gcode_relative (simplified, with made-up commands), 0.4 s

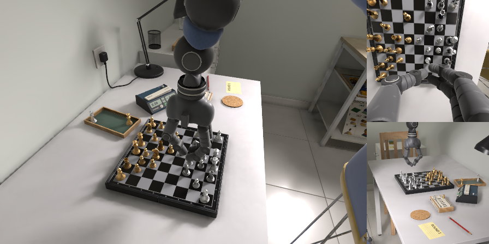R 561 -40 123, 0 0 -100, -100 -9 0, 0, tips 0 -11 173, 15 10 175, -15 10 175. Camera 442 338 532, 26 -74 -62, -93 -36 4

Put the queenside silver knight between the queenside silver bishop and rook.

G91 G1 X-0.2 Y-0.6 Z-8.0 A0.0 B0.0 C1.0 S16.0
